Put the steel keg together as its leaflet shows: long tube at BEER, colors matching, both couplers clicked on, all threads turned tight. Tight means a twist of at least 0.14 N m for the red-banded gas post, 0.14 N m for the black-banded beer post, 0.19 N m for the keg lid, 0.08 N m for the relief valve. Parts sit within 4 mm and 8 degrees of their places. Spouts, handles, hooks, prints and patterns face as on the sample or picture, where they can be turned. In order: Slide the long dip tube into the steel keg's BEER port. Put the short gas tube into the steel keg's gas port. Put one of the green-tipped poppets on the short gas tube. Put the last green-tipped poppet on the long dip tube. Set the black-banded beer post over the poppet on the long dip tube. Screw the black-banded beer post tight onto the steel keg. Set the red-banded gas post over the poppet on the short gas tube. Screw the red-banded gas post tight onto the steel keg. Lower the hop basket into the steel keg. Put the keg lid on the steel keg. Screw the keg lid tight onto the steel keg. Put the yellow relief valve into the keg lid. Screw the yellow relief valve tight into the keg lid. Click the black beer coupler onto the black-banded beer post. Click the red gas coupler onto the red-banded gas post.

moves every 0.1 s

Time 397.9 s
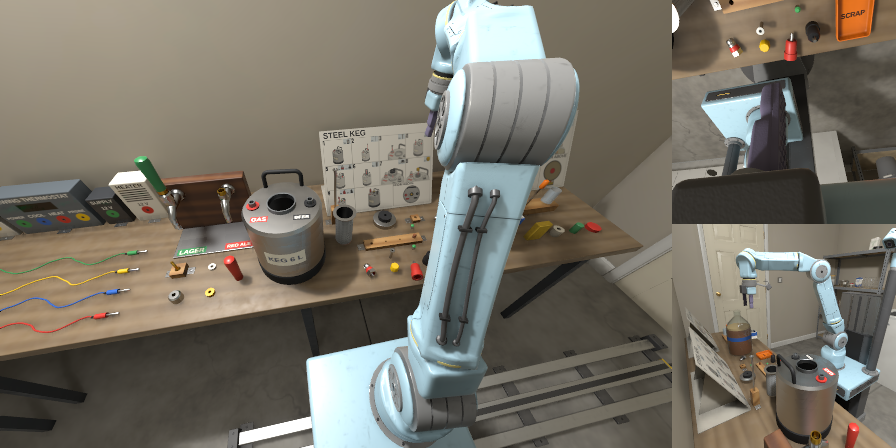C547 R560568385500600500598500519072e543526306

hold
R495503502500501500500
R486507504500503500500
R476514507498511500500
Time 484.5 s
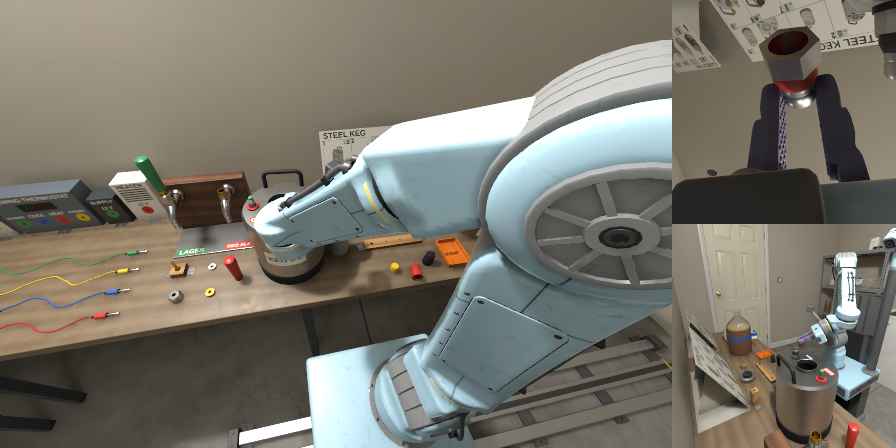C547 R500592349536545582408502540018e533518271

R472483500521510491500e422515467
R472484499521510490500e425522470
R470486501519510490500e427528476
R465488502517509489500e431534480
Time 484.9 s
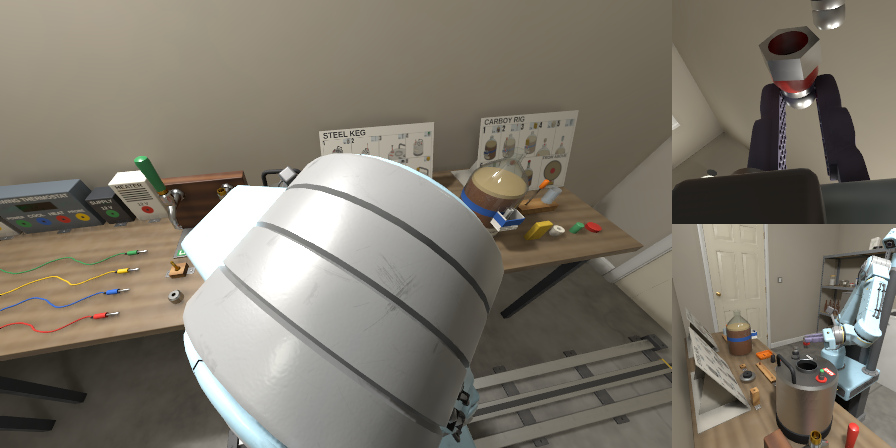C548 R487585349553513584416499554018e500527258

R458489503514507490500e436538485
R449493506509504493500e447537493
R445497509505502497500e457533502
R447502512e464530508
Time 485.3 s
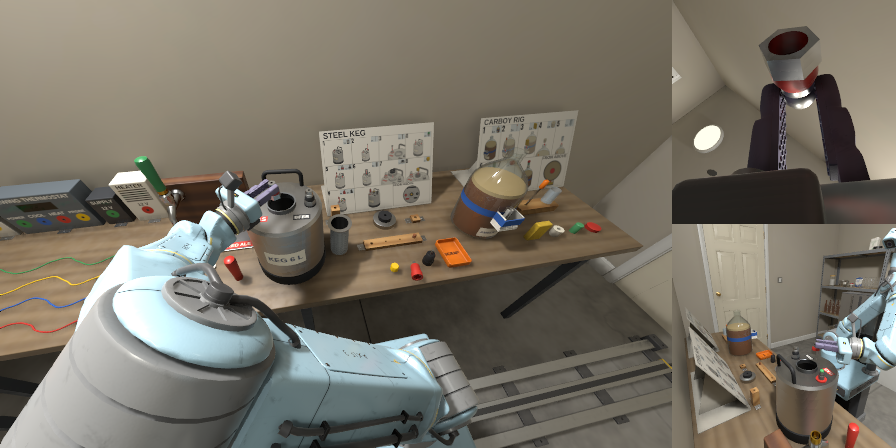C547 R466581352560494580420499560018e476543255

R456505512e472526510
R470507510e479521508
R484506507e486515503
R493503503
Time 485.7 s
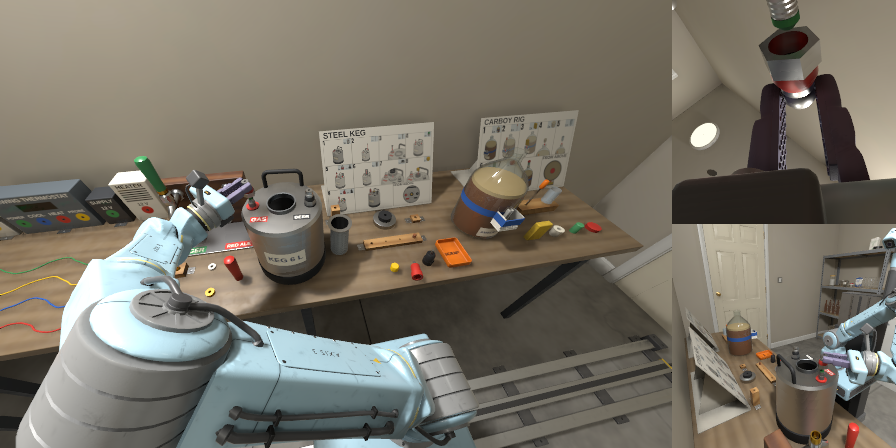C548 R452584356560494580420499560018e466552258

hold
hold
hold
R501500500
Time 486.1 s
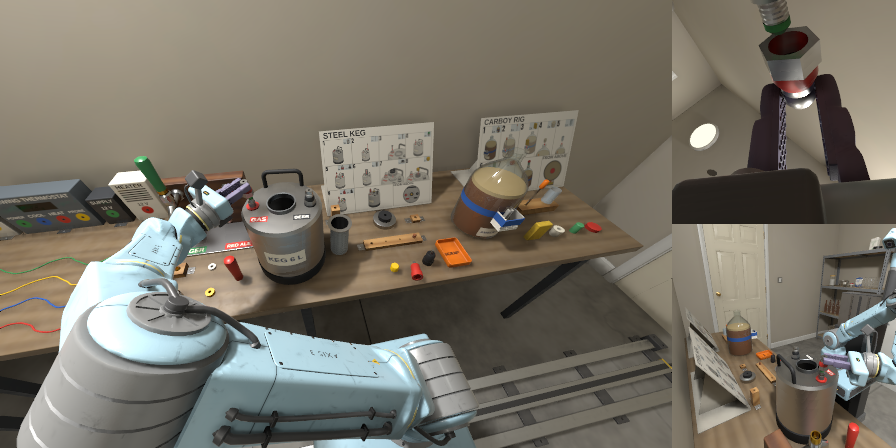C547 R451584356560494580420499560018e466552258

R502502500499500499500
R502504500
R501506500
R500506500
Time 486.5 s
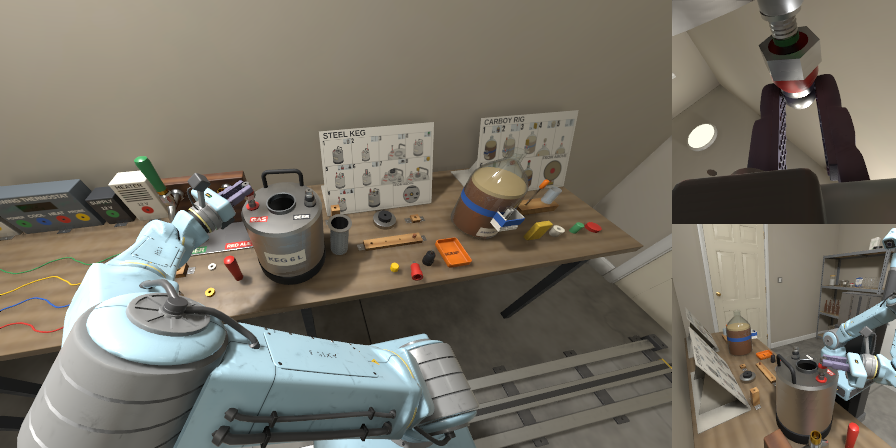C547 R452586356560494580420500560018e466553258

R500506500
R500506500
R500505500
R500505500e496505497
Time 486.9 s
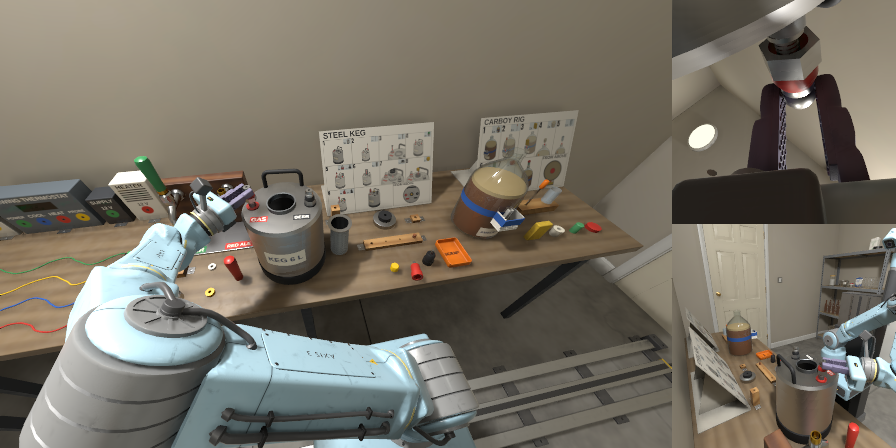C548 R452589356560494580420500560018e465554258

R500506500499500500500e494508495
R500506500e495507495
R500506500
R500506500
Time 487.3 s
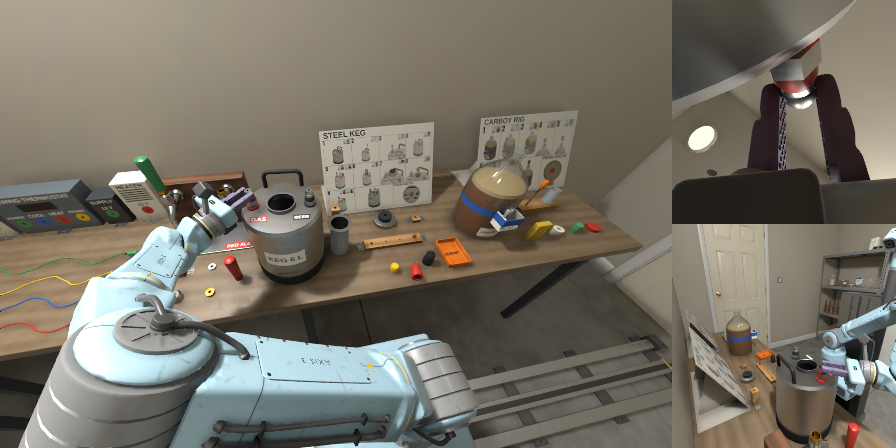C547 R452591356560495580420501560018e463557256

R500506500
R501504499
R500500500
hold
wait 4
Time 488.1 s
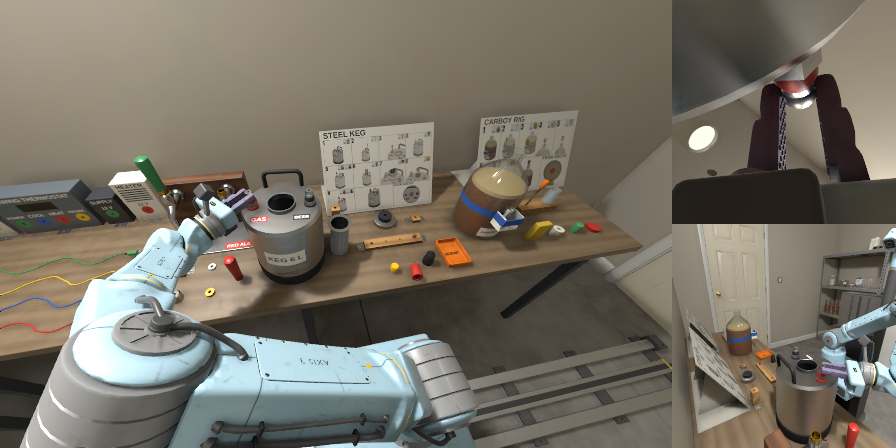C547 R452592356560495580420501560018e462558256

R501500500500500500510
R501500499500500500508
hold
hold
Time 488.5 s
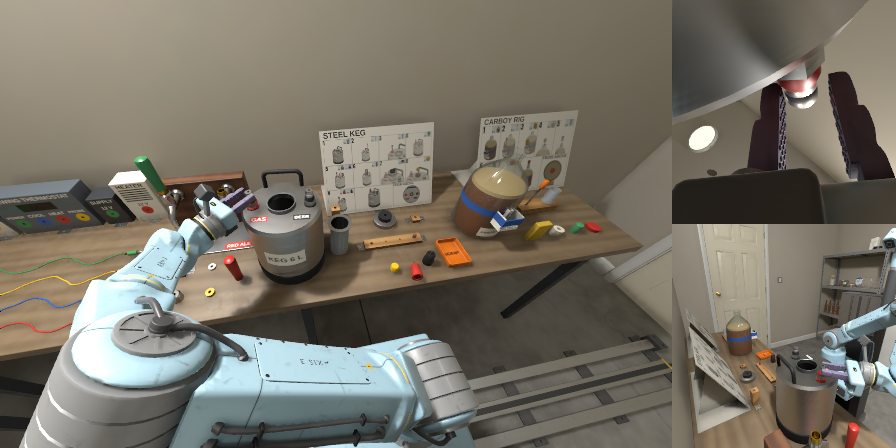C547 R452592356560495580420501560026e462557256

R500500500500500500504
hold
R501500500
R502499499
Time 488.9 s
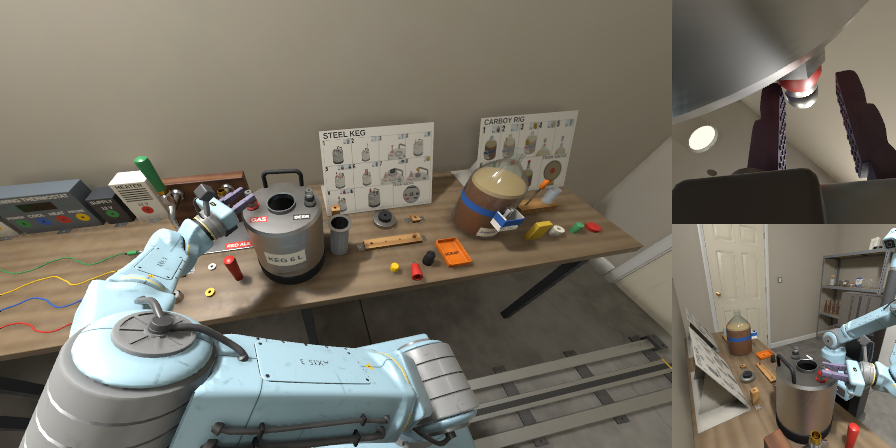C547 R452592356560495580420501560030e462557256

R502496498
R501490499
R501486500500501500500
R501486499498502501500
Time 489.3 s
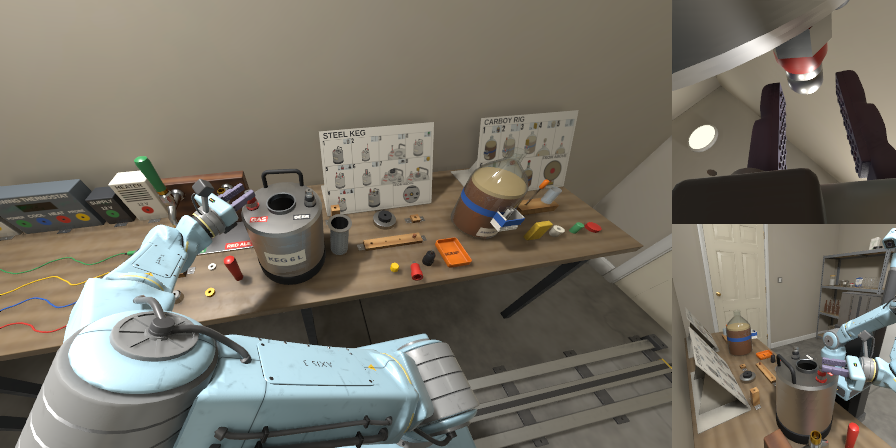C547 R453588356560495580420501560030e464556255

R501490498496504503500
R502495498493508507500
R502498497490512510500
R502500497488515512500
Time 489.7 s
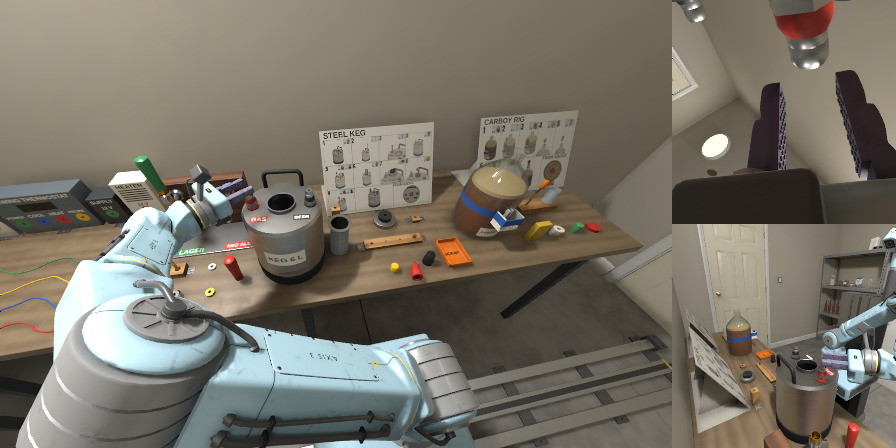C548 R453585354569509572428500569030e466553258

R502501496487517514500e502496523
R502501496488517515500e503496525
R502500496489517516500
R500500496490517517500
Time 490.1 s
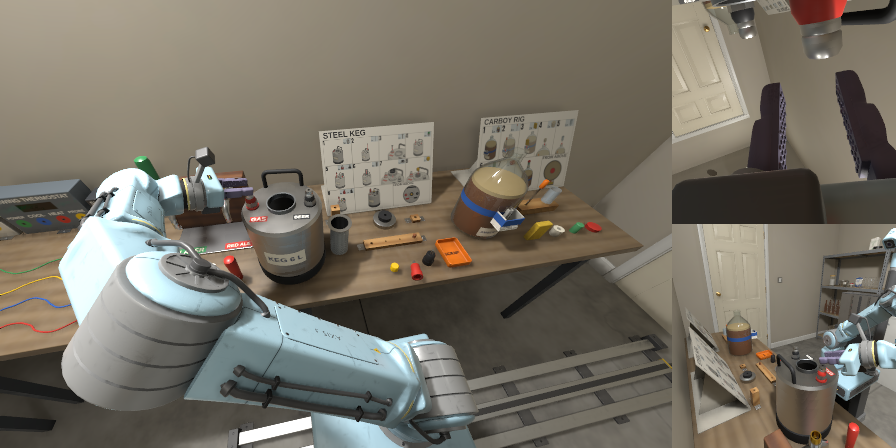C547 R454585353579537549447500585030e467551268

R499500497491518518500
R499500497492518519500
R499501498493518519500
R498501499495518520500
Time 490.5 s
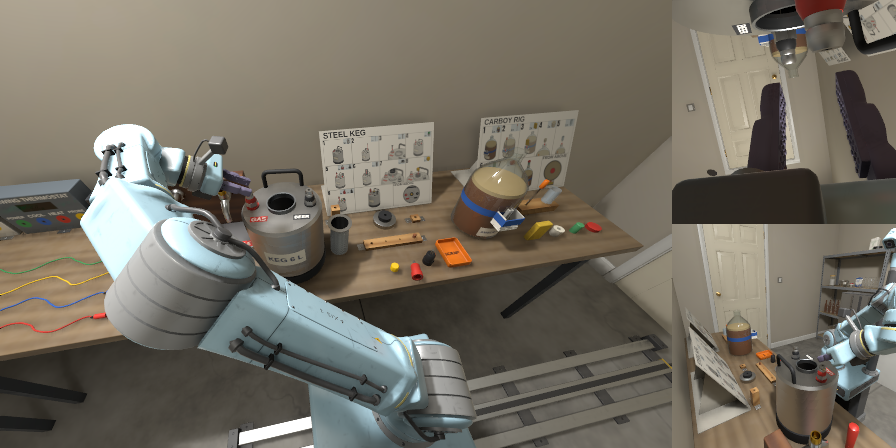C547 R454585351574563522472500596030e468551278

R497501500496518521500
R497500500497519522500
R496501501499519522500
R495502502500519522500
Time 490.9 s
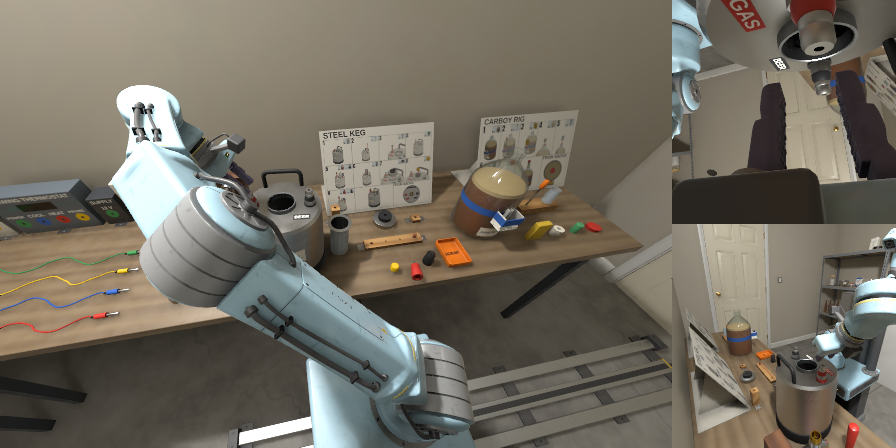C548 R452586351553585500499500600030e472548285

R495502502502519522500
R495502503504519522500
R494503503505519522500
R494503503506518520500
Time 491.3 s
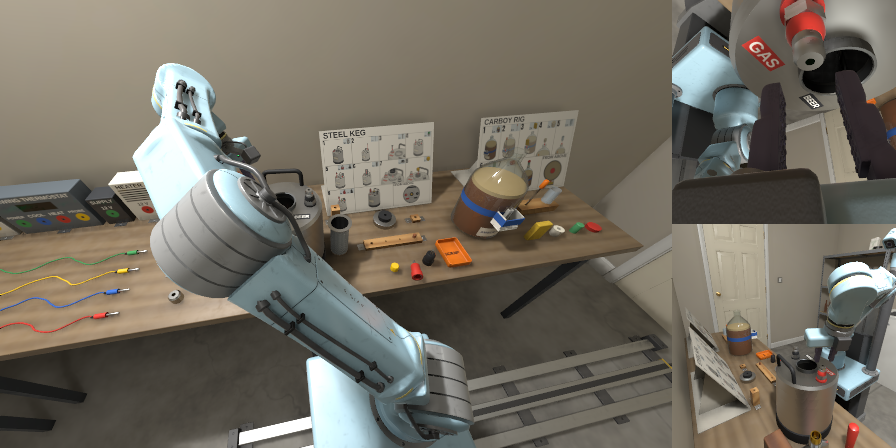C547 R450587353521598494528500596030e477543284

R495503503506515517500
R497504502505511513500
R499504502504507508500
R498502500502503503500
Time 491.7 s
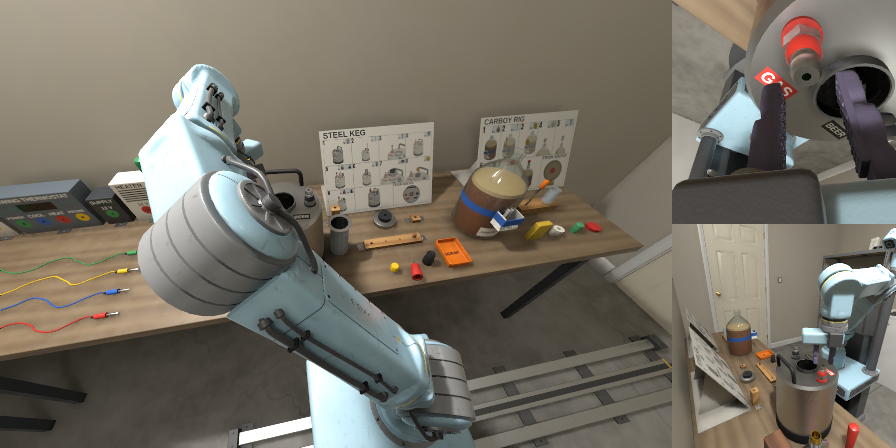C547 R448588354501600499545500589030e479540279

hold
R500500500500500500500
hold
R500502501
R500507502
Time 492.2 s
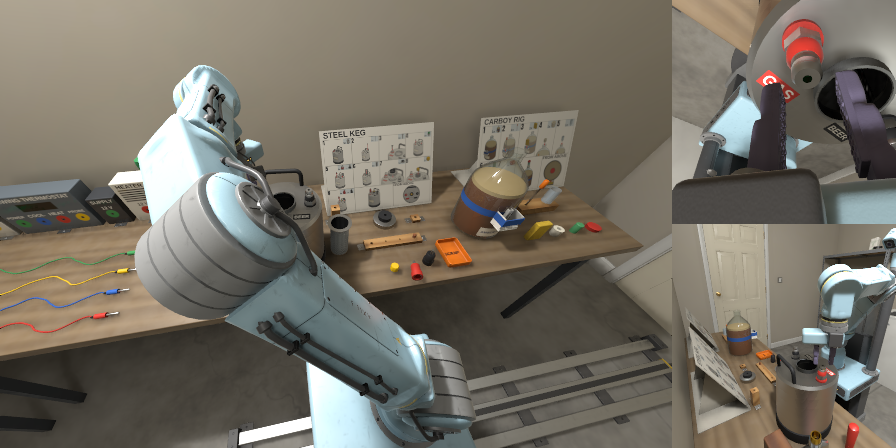C547 R448589354500600500546500589030e479541279

R500512503
R500513502
R500510501500500500470
R500505501
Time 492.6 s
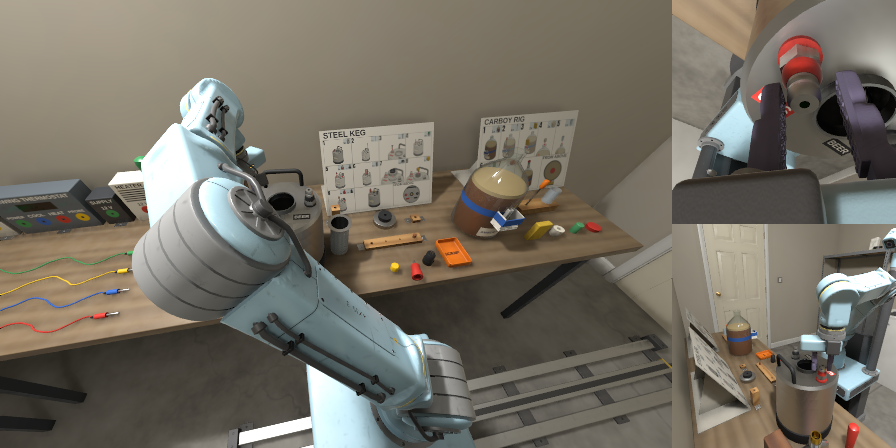C547 R448594355500600500546500589029e477542279

R501501502
hold
hold
hold
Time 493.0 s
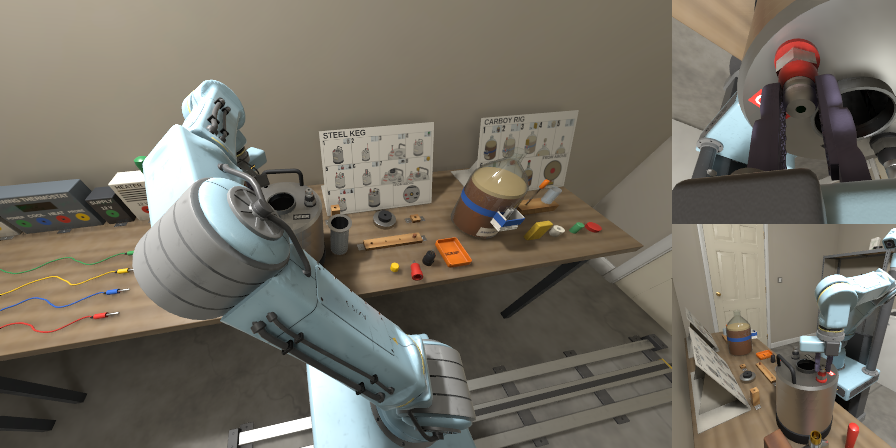C548 R448594355500600500546500589018e477542279

R499500501500511500500
R499500501500524500500
R498500502500536500500
R498500503500545500500
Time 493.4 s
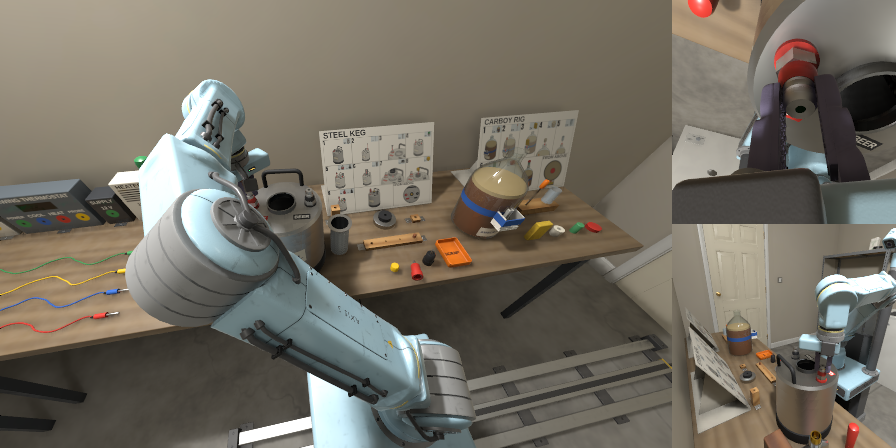C548 R448594356500600499571501570018e473546279

R498500503501549500500
R499500503501547500500
R499500503500538500500
R500500502500528500511
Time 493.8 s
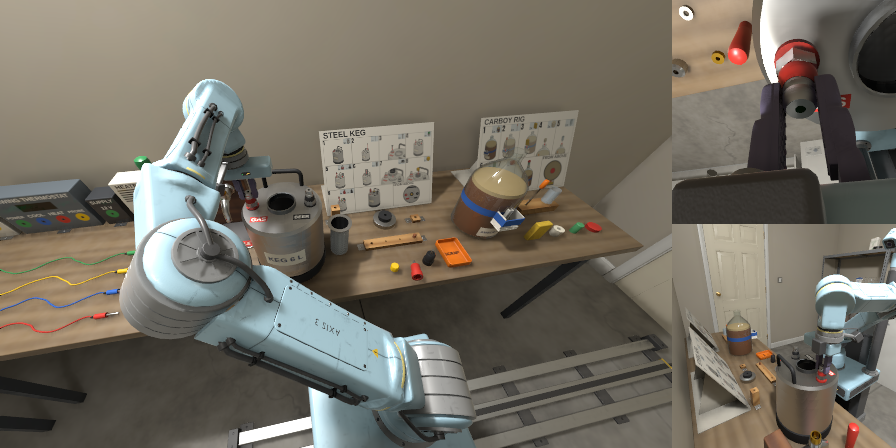C548 R447594357500600500600500510018e465554279

R500500501500515500500
hold
hold
hold
hold
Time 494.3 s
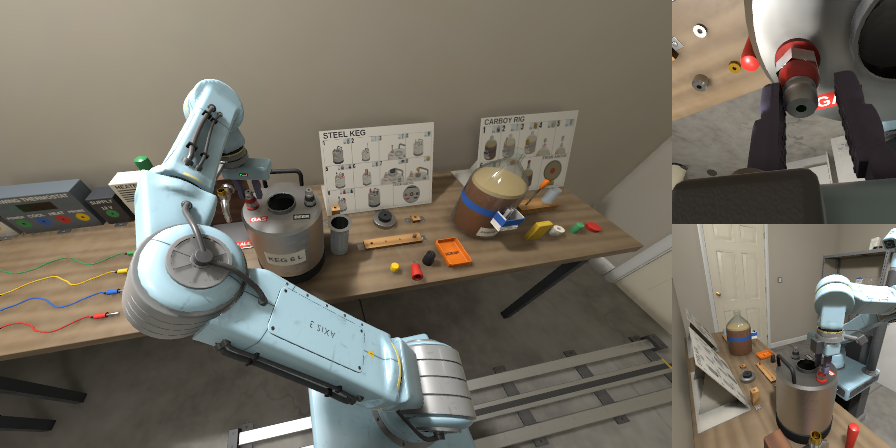C547 R447594357500600500600500496029e464556279

R499500499500487500500
R498500497500473500500
R499500495500459500500
R500500495500449500500
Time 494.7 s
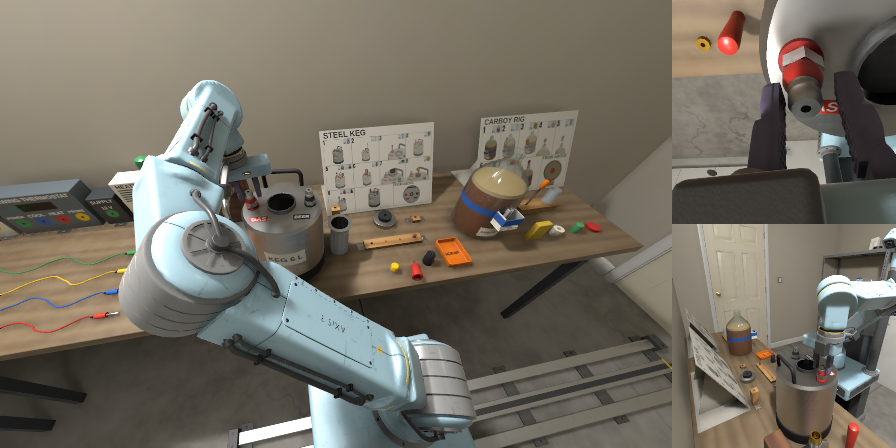C547 R446594356500600499590501543029e468551278

R502499495500446500500
R504499495500445500500
R506500496500445500500
R507500498500445500500
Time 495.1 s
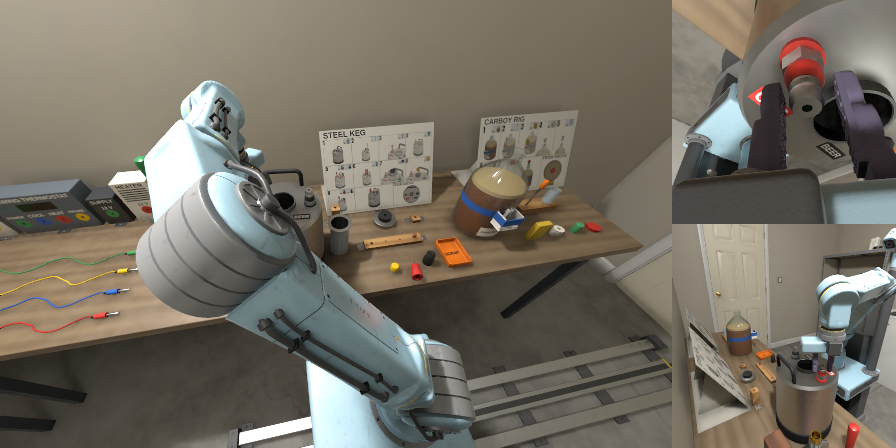C547 R448594354500600499529501596029e479541279

R506500499500445500500
R506500500500445500500
R506500502500445500500
R505500503500445500500
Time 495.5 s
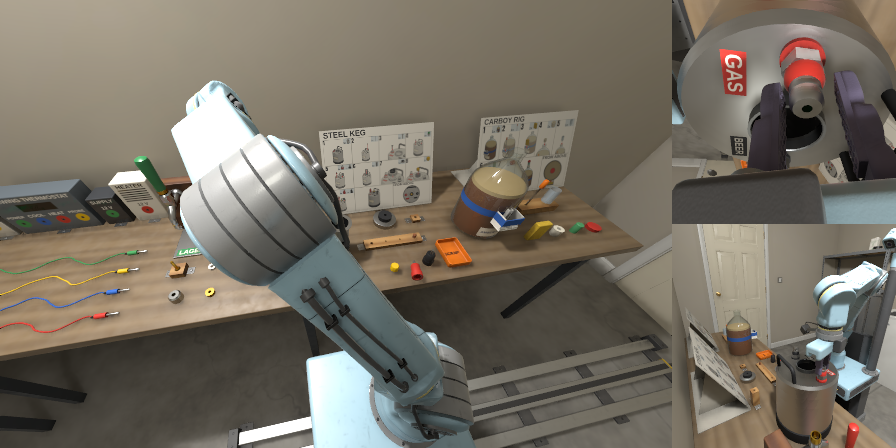C547 R451594354501600500448501585029e488535283

R505500504500445500500
R504499505500447500500
R501499505500456500500e505498508
R498500504500469501471e500501505
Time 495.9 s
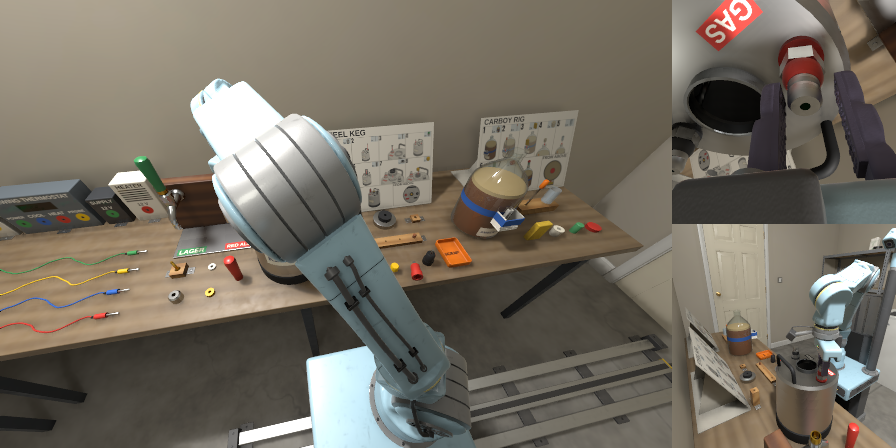C547 R452594356500600500405500530029e493532287

R497501502500483500500
hold
hold
hold
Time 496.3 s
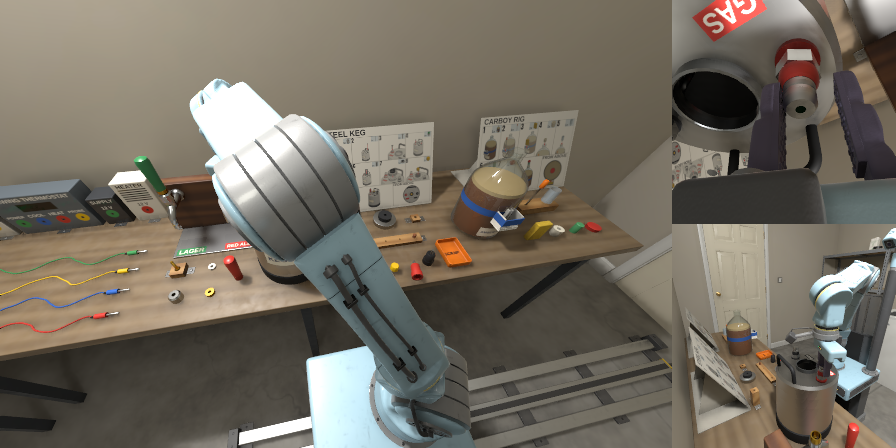C547 R451594357501600500402501521026e493533288

hold
hold
hold
hold
